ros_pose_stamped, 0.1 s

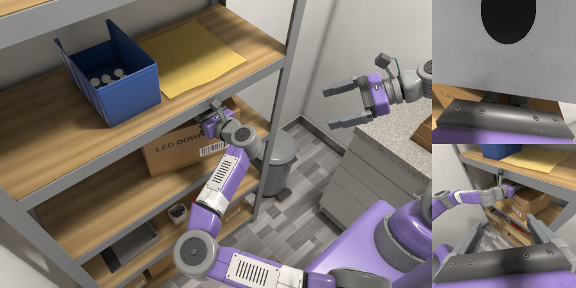R 354 -108 362, 61 62 -49, 74 -66 8, 94. L 659 82 231, 97 0 -24, 0 -100 0, 24. Camera 85 468 933, 49 -39 -78, -62 -78 0
right_pose: {position: {x: 0.3539, y: -0.1085, z: 0.3616}, orientation: {x: -0.780, y: -0.372, z: -0.472, w: 0.175}}
right_gripper: {position: 0.0940}
left_pose: {position: {x: 0.6587, y: 0.0825, z: 0.2311}, orientation: {x: 0.787, y: 0.001, z: 0.617, w: 0.001}}
left_gripper: {position: 0.0237}

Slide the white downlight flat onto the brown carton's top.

right_pose: {position: {x: 0.3541, y: -0.1085, z: 0.3615}, orientation: {x: -0.780, y: -0.372, z: -0.472, w: 0.175}}
left_pose: {position: {x: 0.6677, y: 0.0828, z: 0.2332}, orientation: {x: 0.762, y: 0.000, z: 0.648, w: 0.000}}
